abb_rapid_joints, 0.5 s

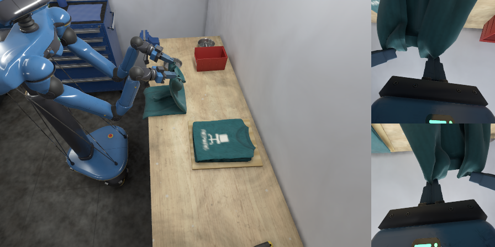R joints -8 35 119 10 -88 -5, 682 -96 1178, 87 30 -39, -32 95 0, 4. L joints -15 37 116 6 -86 -3, 685 33 1178, 86 -33 -39, 36 93 0, 3. Torso joints 605. Base. Camera 593 -1019 1991, 11 57 -81, 99 -15 3
T_ROB_R: MoveAbsJ [-7.5,35.4,119.1,10.3,-87.9,-4.7], vmax, fine, tool0;
T_ROB_R: g_MoveTo 3.7;
T_ROB_L: MoveAbsJ [-14.7,37.0,115.5,5.9,-85.7,-3.2], vmax, fine, tool0;
T_ROB_L: g_MoveTo 3.4;
Set_torso [605.3];
Set_base [0.0,0.0,0.0];

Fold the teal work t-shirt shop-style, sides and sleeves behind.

T_ROB_R: MoveAbsJ [-8.7,25.6,129.7,9.2,-86.9,-4.4], vmax, fine, tool0;
T_ROB_R: g_MoveTo 0.0;
T_ROB_L: MoveAbsJ [-16.7,27.2,126.2,4.2,-84.7,-2.4], vmax, fine, tool0;
T_ROB_L: g_MoveTo 0.0;
Set_base [-0.2,0.0,0.0];
